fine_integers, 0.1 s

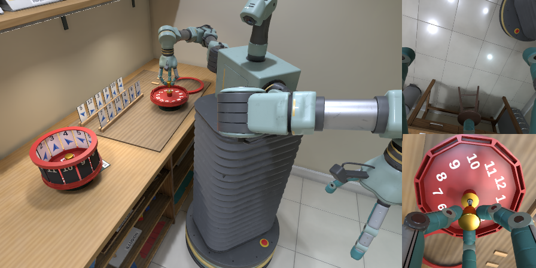R 190 -471 149, 0 0 -100, 58 -82 0, 23, tips 0 -18 146, 17 10 146, -18 11 146. L 164 587 339, 0 0 -100, 0 -100 0, 142, tips 0 82 147, 71 -41 147, -71 -41 147. Base. Camera 587 713 759, -36 -71 -61, -90 43 3
18979,-47110,14935,29902,9510,-64,2335,0,-1823,14639,1664,994,14593,-1834,1103,14635,16427,58699,33940,31412,-32,-50,14210,0,8201,14656,7111,-4104,14652,-7112,-4100,14653,0,0,0

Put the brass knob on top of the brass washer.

19048,-47031,14804,29914,9508,-64,887,0,-470,14044,195,172,13803,-137,-82,13733,16427,58716,33931,31408,-31,-34,14210,0,8202,14656,7111,-4104,14652,-7113,-4101,14652,20,-3,4
